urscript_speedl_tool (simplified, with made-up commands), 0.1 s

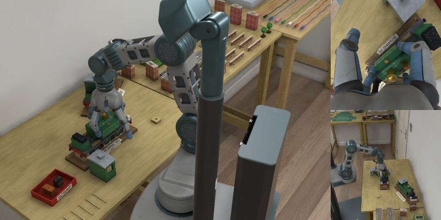R -207 1015 1254, 0 100 -1, -79 1 61, 160, tips 0 -94 157, 52 0 159, 0 93 158, -50 0 159. Base. Camera 1121, 0 60 80, 100 1 0

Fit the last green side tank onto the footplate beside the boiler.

speedl(in_tool([0.000, -0.002, 0.019, 0.00, 0.00, 0.00]), a=5)
rq_move(0)
set_thumb([0.000, 0.000, 0.000])
set_index([0.000, 0.000, 0.000])
set_middle([0.000, 0.000, 0.000])
set_ring([0.000, 0.000, 0.000])
set_base([0.000, 0.000, 0.00])
